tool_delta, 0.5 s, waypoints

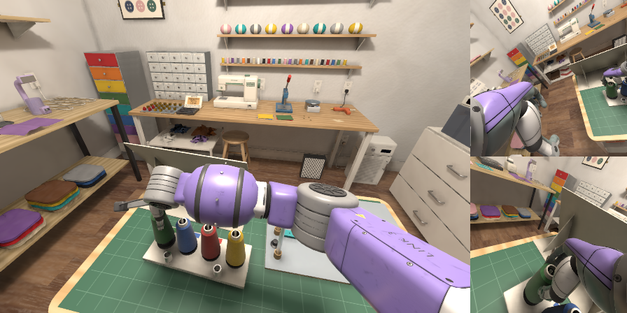R -215 438 357, -15 99 -6, -35 0 94, 36, tips 15 20 124, 24 71 125, 6 71 125, -10 43 56. L -471 119 140, 0 100 0, 20 0 -98, 40, tips 15 -9 116, 15 -84 116, 7 -43 74, -10 -40 66. Base. Camera 560, 0 54 84, 100 0 0

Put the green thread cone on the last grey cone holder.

R498500514500500500485t502520495i497490498m500490497r500500500 L500500500500500500499t500500499i500500500m500500500r500500499 B500500500
